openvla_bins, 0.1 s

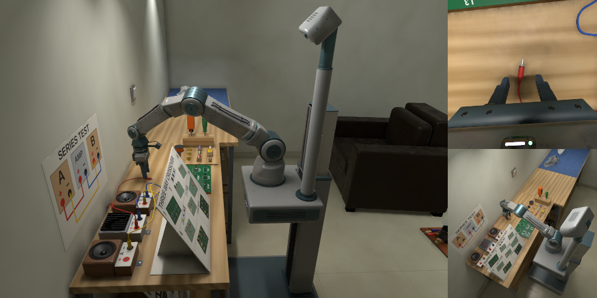R -385 119 1501, 7 90 42, 5 42 -91, 50. Base. Camera 779, 1 -91 -42

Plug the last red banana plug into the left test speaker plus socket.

129 129 129 128 132 132 64 128 128 128
